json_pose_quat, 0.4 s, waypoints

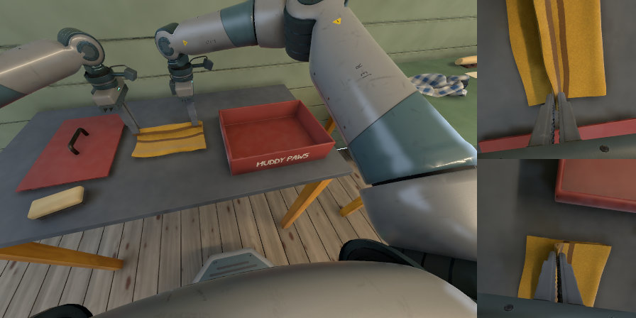R 653 63 58, -1 0 -100, -100 -2 1, 4. L 646 280 59, -1 0 -100, -100 -2 1, 7. Base. Camera 131 -12 459, 60 -12 -79, -18 -98 0
{"right": {"position": [0.653, 0.063, 0.058], "rotation": [0.005, 0.715, -0.699, -0.004], "gripper": 0.004}, "left": {"position": [0.646, 0.280, 0.059], "rotation": [0.004, 0.715, -0.699, -0.002], "gripper": 0.007}, "base": [0.000, 0.000, 0.000]}

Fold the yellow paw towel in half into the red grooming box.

{"right": {"position": [0.666, 0.064, 0.043], "rotation": [0.001, 0.717, -0.697, 0.000], "gripper": 0.045}, "left": {"position": [0.660, 0.281, 0.043], "rotation": [-0.001, 0.718, -0.696, -0.001], "gripper": 0.044}}
